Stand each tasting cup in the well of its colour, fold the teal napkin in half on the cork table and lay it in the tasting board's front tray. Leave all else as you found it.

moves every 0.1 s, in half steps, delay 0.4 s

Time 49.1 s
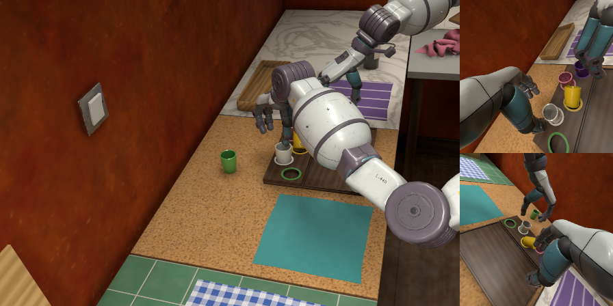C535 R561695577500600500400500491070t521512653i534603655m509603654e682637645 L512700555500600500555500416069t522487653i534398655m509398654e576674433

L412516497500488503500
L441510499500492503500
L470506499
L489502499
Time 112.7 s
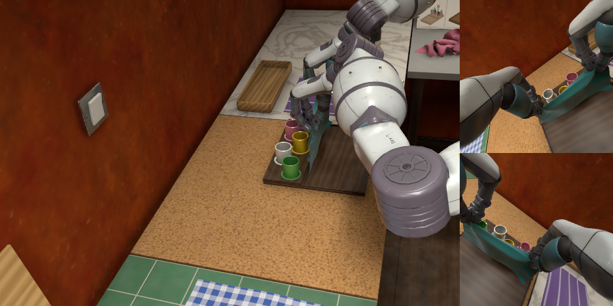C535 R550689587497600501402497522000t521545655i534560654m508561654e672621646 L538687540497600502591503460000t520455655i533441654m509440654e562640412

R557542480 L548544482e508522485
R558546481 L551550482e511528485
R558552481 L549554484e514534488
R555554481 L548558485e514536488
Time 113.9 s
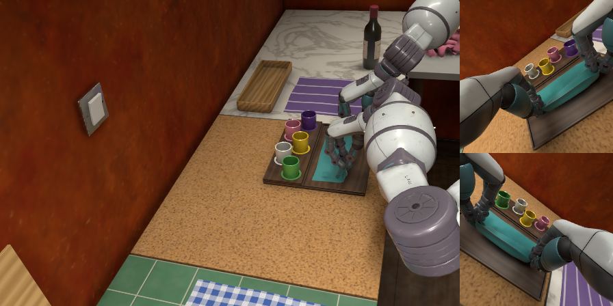C535 R575715579497600501402497522000t521545655i534560654m508561654e683626648 L560714533497600502591503460000t520455655i533441654m509440654e569657406

hold
hold
hold
R498510501t502519494i498495498m500495497 L498506501t502481493i499503499m499504497
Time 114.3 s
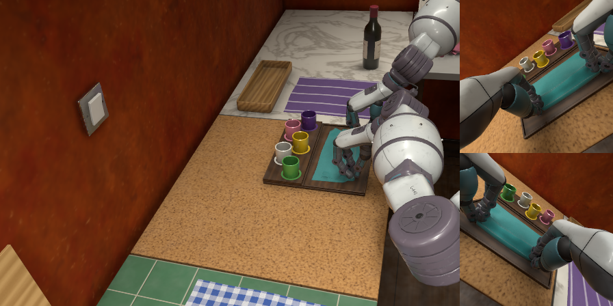C535 R580721577497600501402497522000t521545655i534561654m508561654e685627647 L564721532497600502591503460000t520455655i533441654m509440654e571661405

R497516503t501507497i500506501m501506500 L496512501t502493496i502489502m500493499
R497514503t501493498i501517501m501516500 L496512501t501507498i502480501m500483500
R494514505t501487499i500516500m500520501 Lt501514499i501479501m500484500
R491512505t501485499i500519499m499520500 L493510504t501516500i500480498m500482501
R493510504t500485500i499514499m500510500 L493508504t501515500i499483498m500490501
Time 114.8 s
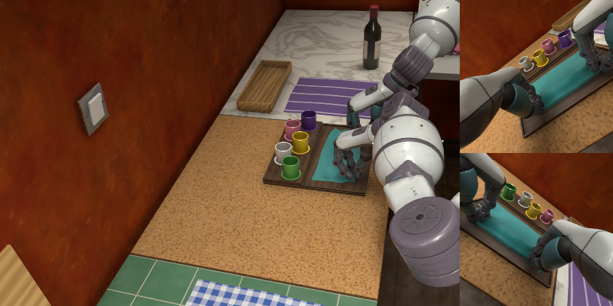C535 R580721577497600501402497521000t521545655i534561654m509561654e685627647 L564722532497600502591503460000t520455655i533441654m509439654e571661405

Rt500487500i500508500m500503500 L496508501t501514501m500494501
R498508501t500488501i500502501 Lt501513501i500499500
R500508500t500488502i500499501 Li500503501
R500506500i500499501 L500506500t500510501
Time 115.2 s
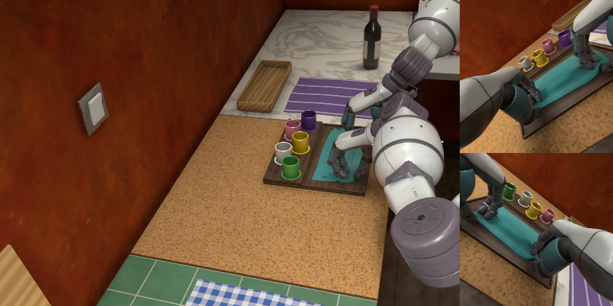C535 R580722577497600501402497522019t522540652i534577654m509580654e684628647 L563722532497600502591503460018t521460652i534421655m509422654e572662405

R502500499 L500498500t500509502
R502490499t499492502i501500500 L500488500i500501500
R500476500 L497474500499500498500t500505502e490480501
R497468503499500498500 L490464504497500497500t500495501
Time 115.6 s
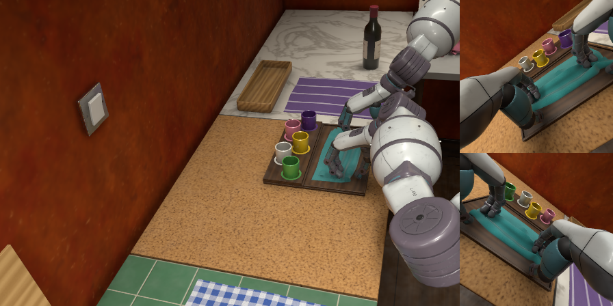C535 R579722578497600501402497522030t522533651i533583654m509583654e684628647 L563722532497600502591503460031t522467652i534414654m509417654e571662405

R488474505498500494500t500503500 L480472507498500494500t500492500
R480488507498500489500t500507500 L471490512496500493500t500492499
R475498508498500489500 L465500512496500490500
R474502507498500489500t500505499 L465502512496500490500
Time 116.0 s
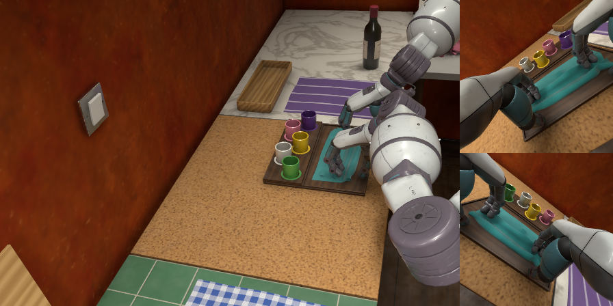C535 R579720577497600501402497522037t521526654i534583655m509583654e684627647 L563720532498600501591502460039t522476654i533416654m509417655e571660405

R481502506498500491500 L471502509495500491500
R487500503499500493500 L478500508496500493500e492488512
R493500504499500496500 L488500505
L496500501
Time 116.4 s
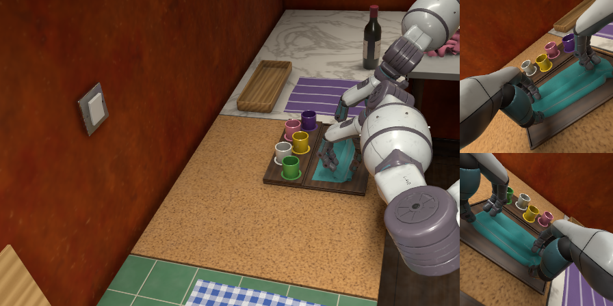C535 R576717579503600499402503522033t521530654i534583655m509583654e682626647 L558717534503600499591497459031t522468653i533416654m509417655e569657408

hold
hold
R496512501 L500514500
R490524504 L500526500
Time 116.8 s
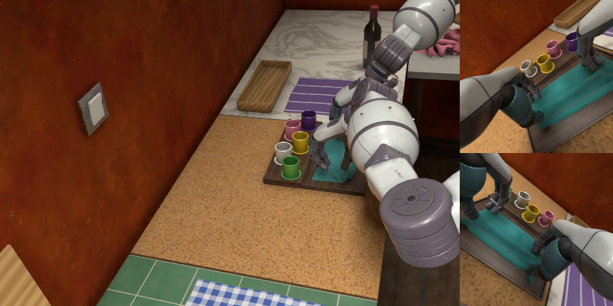C535 R573717580509600498403509522030t521532653i534583655m509583654e678627647 L553717536508600497591491460030t522467653i533416654m509417655e567655410

R490530504 L500530500
R496524501 L498522501
R500514500e494498500 L500514500
R501508502t500499500 L500506500
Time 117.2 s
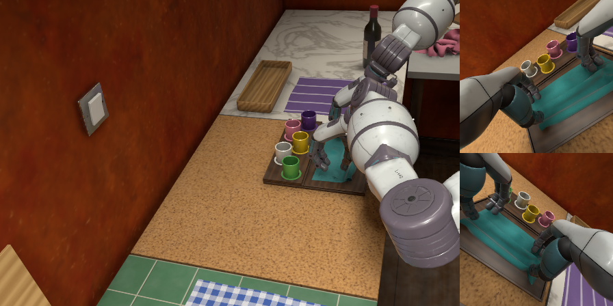C535 R573718580509600498403509522030t521532653i534583655m509583654e678627647 L553717536508600497591491460030t522467653i533416654m509417655e568655410

R493508504t500503500i499498500m500498500 L493506501t500498500m500501500
R484508506t501507499i499496499m500497499 L484506506t500494499i500501500m500503499
R478508508t501509498i499496499m500496498 L478506508t500490498i500503500m500504499e497492505
R477506510t501506499m500498500 L475504508t499502500i501498501m500497501
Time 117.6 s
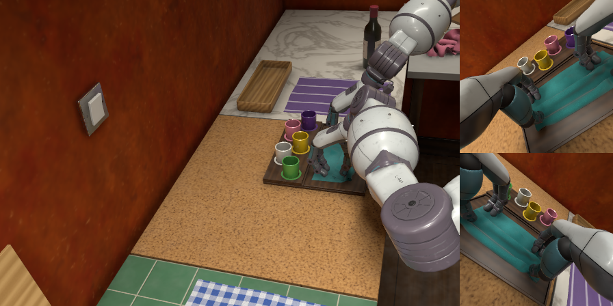C535 R571722580508600498403509522030t521533653i534582654m509583654e676628646 L553722536508600497591491460030t522467653i533417654m509417654e569658410

R478504508t500501500i500502501m500500501 L478502506i501495502m500495502
R484502506t499497501m500501501 L486502505i501494502
R493498504 L491498502t500503501i501493502m500495502
R497492503 L496492501
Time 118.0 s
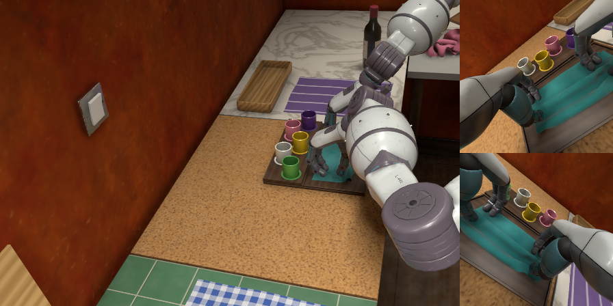C535 R569722581508600498403509521019t522538652i533576653m509579653e674628646 L551722536508600497591491460021t522463652i533421653m509421653e568658411

R501482502t500498501i501502501m500501501 L501482502i500494501
R504470499 L507472499i500499500
R514456495t500496501i501505501m500504501 L514458495i500502499m500501499
R523446493501500502500 L523446490500500503500i500503499m500502499e491474489
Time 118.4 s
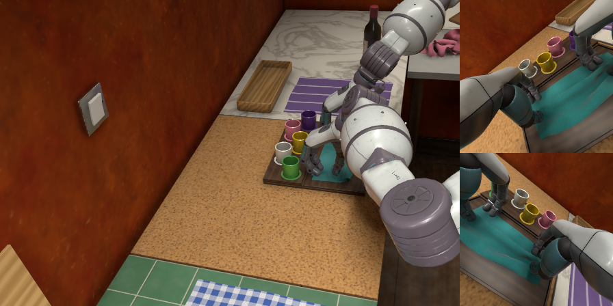C535 R566722582509600498403509522019t522538652i533576653m509579653e672628645 L548722537508600497591491460029t521467653i534418655m509417654e568656412

R536436487502500506500 L536434487502500506500e491472487
R548432485502500509500 L547430483504500507500e493474482
R554430482502500509500 L554432482504500507500e494478484
R551434482501500507500 L552434484502500509500e494478490
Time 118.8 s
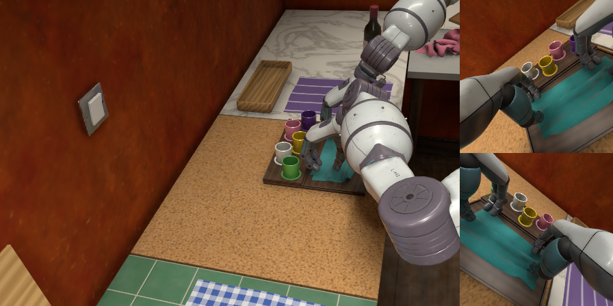C535 R567717582509600498403509522024t522536653i534579654m509580654e674626646 L549716537508600497591491460032t521468654i534414655m509415655e567655411

R538450486501500504500 L539450487e495482494
R525470492500500503500 L525470492500500503500e496488498
R510488496 L510488496
R503498500500500500500
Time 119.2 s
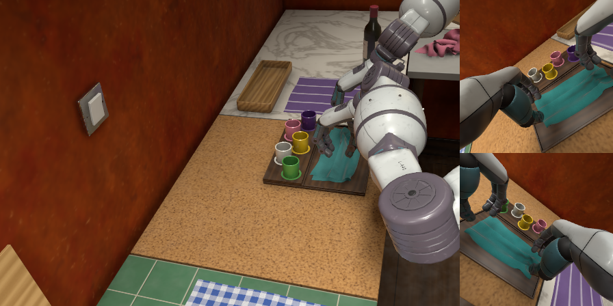C535 R575703579503600499402503522029t521533653i534583655m509583655e684621648 L557703534503600500591497460031t521468654i534416655m509416654e566649407

hold
R500500500
hold
hold
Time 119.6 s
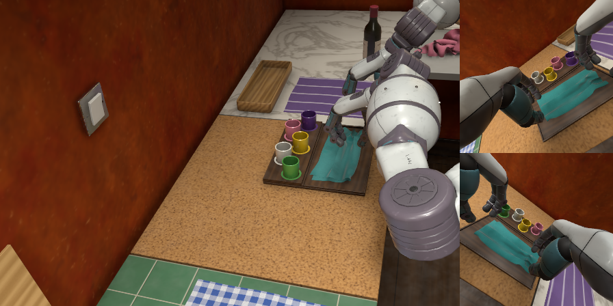C535 R581695577500600500402500522030t521533653i534583655m509583655e690619649 L563695532499600501591501460031t521468654i534416655m509417654e565647407

hold
hold
hold
hold
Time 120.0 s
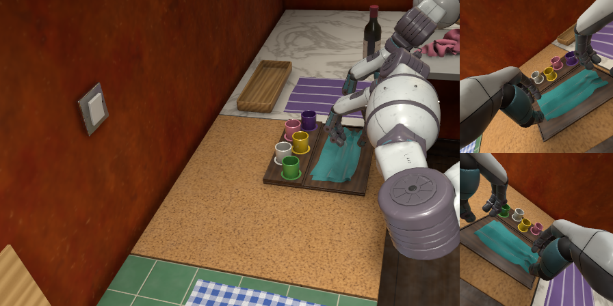C535 R581695577500600500402500522030t521533653i534583655m509583655e690619649 L563695532500600500591500460031t521468654i534416655m509417654e565647407

hold
hold
hold
hold
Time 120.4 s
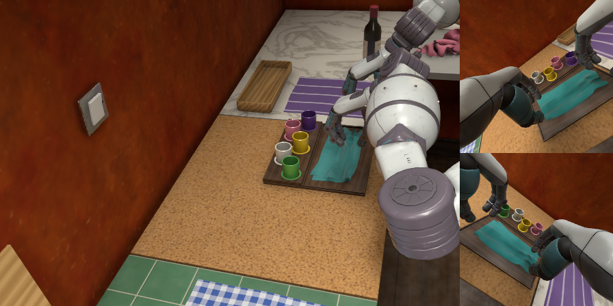C535 R581695577500600500402500522030t521533653i534583655m509583655e690619649 L563695532500600500591500460031t521468654i534416655m509417654e565647407

hold
hold
hold
hold
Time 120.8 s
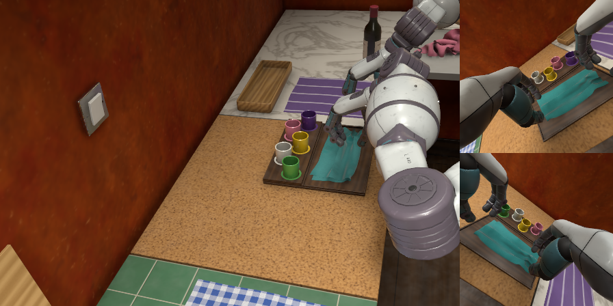C535 R581695577500600500402500522030t521533653i534583655m509583655e690619649 L563695532500600500591500460031t521468654i534416655m509417654e565647407

done
